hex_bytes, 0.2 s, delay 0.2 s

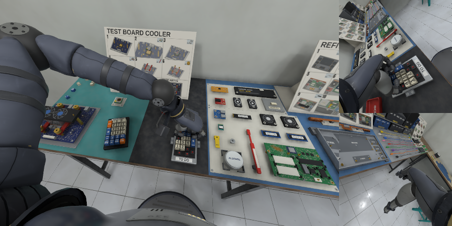R 700 330 -127, 0 100 0, 92 0 39, 96, tips 15 -12 123, 21 106 124, 4 106 125, -13 107 122, -28 104 102. L 68 442 234, -6 100 1, -99 -6 12, 18, tips 17 -24 106, 17 -70 110, 7 -43 74, -10 -40 66, -22 -38 59. Base. Camera 1336, 0 78 62, 100 0 0

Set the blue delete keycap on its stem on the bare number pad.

8008008008008008000008008008008008008008008008008008008008008008006B5A427D78128034CADE7800800800800800800800800800800800800800800800800800800
